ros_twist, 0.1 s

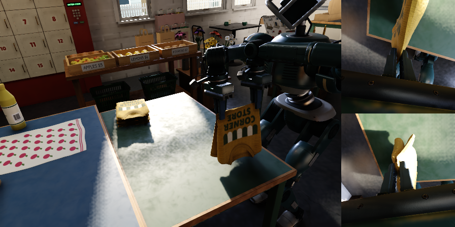R 528 117 221, -1 17 -99, 0 -99 -17, 8. L 364 120 221, 1 17 -99, 0 -99 -17, 8. Base. Camera 966 688 618, -35 -81 -47, -90 43 -7

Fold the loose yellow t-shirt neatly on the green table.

right_twist: {linear: {x: 0.002, y: 0.005, z: 0.017}, angular: {x: 0.03, y: -0.02, z: 0.00}}
right_gripper: {position: 0.007}
left_twist: {linear: {x: 0.002, y: -0.001, z: 0.011}, angular: {x: 0.00, y: 0.00, z: 0.00}}
left_gripper: {position: 0.007}
cmd_vel: {linear: {x: 0.000, y: 0.000}, angular: {z: 0.00}}
